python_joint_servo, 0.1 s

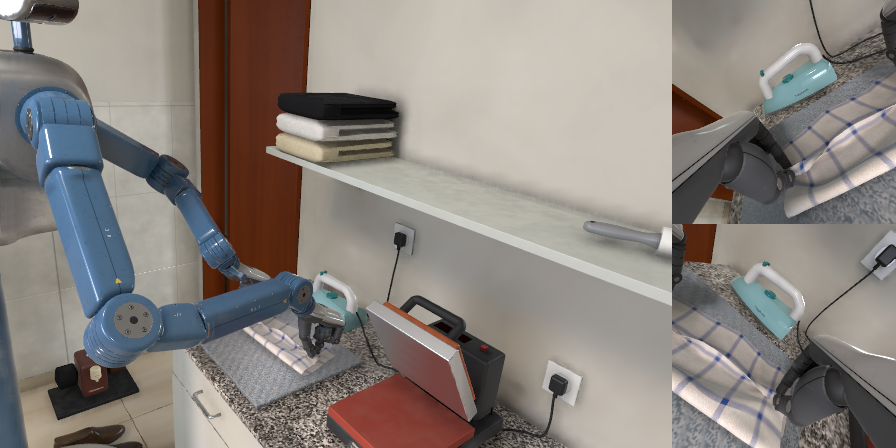R joints -5 47 -7 100 43 -49 4, 625 -489 44, 0 0 -100, 99 15 0, 0, tips 22 56 175, 23 76 176, 10 63 89, -15 61 79, -31 60 72. L joints 59 -2 -106 86 -158 87 -69, 582 -214 45, 0 0 -100, -99 -15 0, 0, tips 23 -56 174, 24 -77 176, 10 -64 89, -14 -61 80, -31 -59 72. Torso joints 653. Camera -137 -1450 862, 61 72 -33, 78 -62 7
right.servo_j([-0.091, 0.817, -0.126, 1.740, 0.745, -0.859, 0.074])
right.gripper.move(0.000)
right.move_thumb(0.022, 0.056, 0.175)
right.move_index(0.023, 0.076, 0.176)
right.move_middle(0.010, 0.063, 0.089)
right.move_ring(-0.015, 0.061, 0.079)
right.move_little(-0.031, 0.060, 0.072)
left.servo_j([1.022, -0.029, -1.842, 1.497, -2.750, 1.517, -1.213])
left.gripper.move(0.000)
left.move_thumb(0.023, -0.056, 0.174)
left.move_index(0.024, -0.077, 0.176)
left.move_middle(0.010, -0.064, 0.089)
left.move_ring(-0.014, -0.061, 0.080)
left.move_little(-0.031, -0.059, 0.072)
torso.move(0.653)

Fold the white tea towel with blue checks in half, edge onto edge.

right.servo_j([-0.069, 0.811, -0.137, 1.726, 0.745, -0.864, 0.069])
right.move_thumb(0.023, 0.070, 0.170)
right.move_index(0.025, 0.063, 0.171)
right.move_middle(0.010, 0.064, 0.089)
right.move_little(-0.030, 0.059, 0.072)
left.servo_j([1.023, -0.028, -1.841, 1.496, -2.748, 1.514, -1.215])
left.move_thumb(0.023, -0.068, 0.170)
left.move_index(0.025, -0.066, 0.172)
left.move_little(-0.030, -0.059, 0.073)
